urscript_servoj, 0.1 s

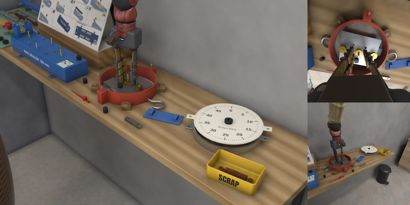R joints 8 36 32 73 0 40 -13, 679 -88 52, -1 0 -100, 9 -100 0, 32. Torso joints 313. Camera -236 -845 723, 68 48 -55, 58 -82 0
servoj([0.1362, 0.6230, 0.5527, 1.2682, -0.0007, 0.6981, -0.2250])
rq_move(193)
set_torso([0.313])

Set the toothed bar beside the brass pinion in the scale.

servoj([0.1370, 0.6027, 0.5474, 1.2781, -0.0006, 0.7133, -0.2259])
